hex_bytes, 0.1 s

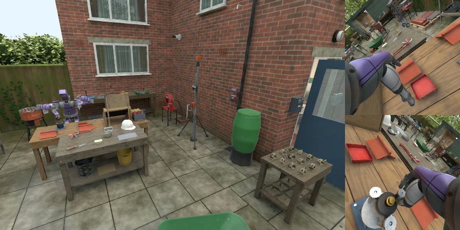R -2088 1122 2880, -1 100 0, 86 1 -51, 28, tips 16 25 124, 24 67 125, 6 68 125, -10 41 60. L -1779 999 3089, 0 100 0, -41 0 91, 72, tips 15 12 123, 15 -106 124, 6 -44 74, -10 -40 66. Base. Camera 2097, 0 34 94, 100 -1 0

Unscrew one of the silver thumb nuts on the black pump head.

8027F980280980CA9CB25800800800800800800800800800800803811800800800800800800405800800800800800800800800800800800800800800800
